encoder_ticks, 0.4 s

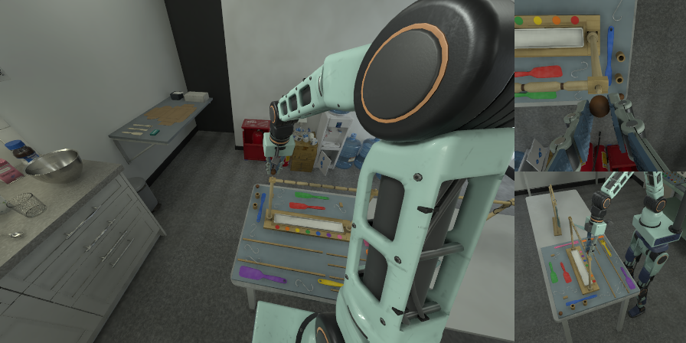R joints -12 18 10 105 -7 43 10, 530 175 1134, 25 7 -97, -26 97 0, 22. Torso joints 456. Base. Camera 2 150 1599, 73 13 -67, 17 -98 0
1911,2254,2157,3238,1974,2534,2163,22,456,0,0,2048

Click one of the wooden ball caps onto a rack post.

1909,2266,2155,3250,1969,2511,2168,0,456,0,0,2048
